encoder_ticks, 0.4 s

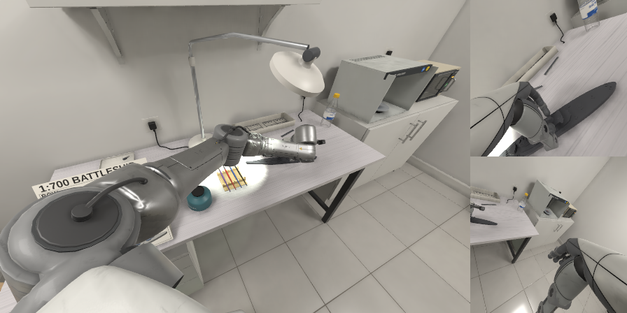R joints 54 68 -25 127 66 -98 58, 603 -303 356, 0 0 -100, 100 0 0, 104, tips 9 -10 133, 25 112 135, 7 113 135, -11 113 131. L joints 70 26 -81 55 44 -72 97, 841 204 28, 0 0 -100, -74 -67 0, 7, tips 17 -34 122, 18 -68 124, 7 -46 79, -11 -43 71. Torso joints 672. Base. Head 34 41. Camera 126 46 628, 62 43 -66, 57 -82 0
2660,2820,1767,3494,2796,930,2711,104,9,-10,133,25,112,135,7,113,135,-11,113,131,2839,2348,1127,2671,2546,1234,3157,7,17,-34,122,18,-68,124,7,-46,79,-11,-43,71,672,0,0,2048,2440,2517

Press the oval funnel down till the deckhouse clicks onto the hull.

2660,2820,1767,3494,2796,930,2711,104,9,-10,133,25,112,135,7,113,135,-11,113,131,2847,2360,1136,2695,2548,1215,3156,6,17,-35,122,18,-67,124,7,-47,80,-11,-43,70,672,0,0,2048,2440,2517
